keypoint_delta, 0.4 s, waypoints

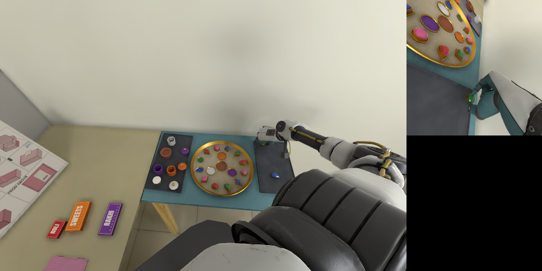R 303 722 553, 15 94 31, -91 1 41, 11, tips 15 28 124, 16 63 125, 6 44 67, -10 40 60, -21 40 54. Base. Head -36 50. Camera 1547, 0 77 64, 100 0 0

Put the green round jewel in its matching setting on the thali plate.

R449499493499500494523500490t501512497i502489496m500500496r500501497l500501497 B500500500
